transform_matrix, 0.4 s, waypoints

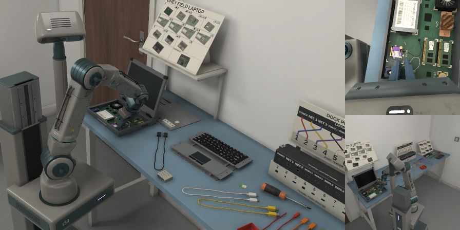R 13 429 35, -46 1 -89, 2 100 1, 11. Base. Camera 1124 -801 1013, -49 73 -48, 80 59 8
matrix: -0.889 0.016 -0.458 0.013 0.012 1.000 0.012 0.429 0.458 0.006 -0.889 0.035; gripper: 0.011
base: 0.000 0.000 0.000

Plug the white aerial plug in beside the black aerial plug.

matrix: -0.892 0.011 -0.453 0.013 0.007 1.000 0.009 0.429 0.453 0.005 -0.892 0.031
base: 0.000 0.000 0.001
